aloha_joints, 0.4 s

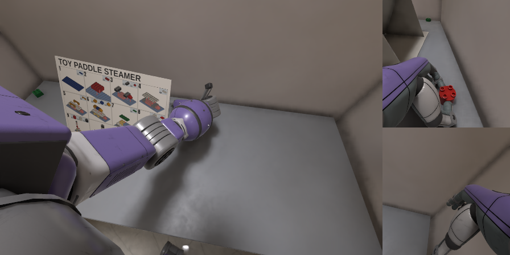R joints 131 44 -62 95 -101 107 -133, 494 -192 599, 0 0 -100, 100 0 0, 96, tips 15 -12 123, 21 106 124, 4 106 125, -13 107 122. L joints 57 6 -21 36 -36 -75 156, 585 342 3, 55 29 -79, 47 -88 0, 15, tips 17 -25 107, 17 -66 108, 7 -43 71, -10 -40 63. Torso joints 475. Base. Head 30 55. Camera 127 36 614, 50 29 -82, 50 -87 0
[0.993, 0.103, -0.366, 0.631, -0.621, -1.309, 2.721, 0.16, 0.017, -0.025, 0.107, 0.017, -0.066, 0.108, 0.007, -0.043, 0.071, -0.010, -0.040, 0.063, 2.289, 0.765, -1.078, 1.666, -1.755, 1.874, -2.319, 1.00, 0.015, -0.012, 0.123, 0.021, 0.106, 0.124, 0.004, 0.106, 0.125, -0.013, 0.107, 0.122, 0.475, 0.000, 0.000, 0.000, 0.524, 0.959]

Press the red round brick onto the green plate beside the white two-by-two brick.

[0.948, 0.127, -0.351, 0.790, -0.608, -1.392, 2.646, 0.00, 0.017, -0.036, 0.103, 0.019, -0.054, 0.103, 0.007, -0.043, 0.067, -0.010, -0.040, 0.058, 2.289, 0.765, -1.078, 1.666, -1.754, 1.874, -2.319, 1.00, 0.015, -0.012, 0.123, 0.021, 0.106, 0.124, 0.004, 0.106, 0.125, -0.013, 0.107, 0.122, 0.475, 0.000, 0.000, 0.000, 0.524, 0.959]
